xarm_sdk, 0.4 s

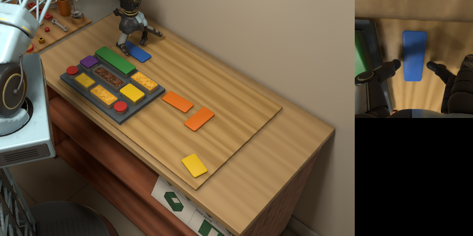R 532 584 43, 3 2 -100, 86 50 3, 65, tips 0 -45 171, 30 123 159, 0 43 174, -30 125 157. Base. Camera 280 -861 1243, 20 63 -75, 96 -28 2
arm.set_servo_cartesian([532.4, 583.6, 43.0, 178.2, 0.0, 120.2])
arm.set_gripper_position(365)
arm.move_thumb(0.0, -45.4, 171.4)
arm.move_index(30.3, 123.0, 158.6)
arm.move_middle(0.0, 43.2, 173.9)
arm.move_ring(-30.3, 124.6, 157.0)
base.move(0.0, 0.0, 0.0)

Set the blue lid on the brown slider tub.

arm.set_servo_cartesian([531.1, 584.3, 31.0, 178.1, -0.1, 120.3])
arm.move_thumb(0.0, -45.0, 171.3)
arm.move_index(30.3, 125.4, 156.2)
arm.move_middle(0.0, 43.0, 173.5)
arm.move_ring(-30.3, 124.0, 157.4)
base.move(0.1, 0.0, 0.0)
